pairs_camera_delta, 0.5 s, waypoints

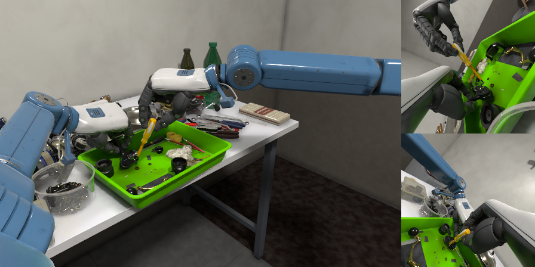R -126 -29 816, -46 69 55, -87 -47 -14, 0, tips 22 54 176, 34 82 178, 8 67 173, -14 61 80, -31 59 72. L -239 37 917, 1 51 86, -81 50 -29, 0, tips 25 -53 176, 25 -80 177, 9 -64 89, -14 -61 79, -31 -59 73. Camera 492, 0 -90 -44

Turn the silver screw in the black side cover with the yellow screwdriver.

R: position x=+2 y=+4 z=-1 rotation rx=-13.7 ry=+24.6 rz=+20.4 thumb thumb_x=+9 thumb_y=+19 thumb_z=-6 index index_x=-4 index_y=-21 index_z=-8 middle middle_x=+0 middle_y=-2 middle_z=-1 ring ring_x=-1 ring_y=+0 ring_z=+0 little little_x=+1 little_y=+0 little_z=+0 | L: position x=+0 y=+7 z=+2 rotation rx=-0.3 ry=-0.1 rz=+0.1 thumb thumb_x=+5 thumb_y=-23 thumb_z=-8 index index_x=+3 index_y=+26 index_z=-11 middle middle_x=+0 middle_y=+0 middle_z=+0 ring ring_x=-1 ring_y=+0 ring_z=+0 little little_x=+1 little_y=+0 little_z=+0
